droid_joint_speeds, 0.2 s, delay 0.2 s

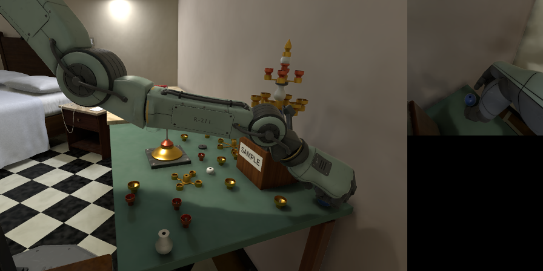R joints 8 31 53 7 -36 40, 842 -46 48, 36 44 -82, 77 -64 0, 34, tips 20 20 149, 20 92 150, 8 53 90, -14 48 80. Torso joints 584. Base. Camera 493 -496 366, 9 93 -37, 100 -8 5

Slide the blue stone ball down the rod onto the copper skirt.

[-0.02, 0.15, -0.45, 0.04, 0.30, -0.04, 0.81, 0.001, 0.015, 0.000, 0.001, -0.016, 0.000, 0.000, 0.000, 0.000, 0.000, 0.000, 0.000, 0.000, 0.000, 0.000, 0.00]
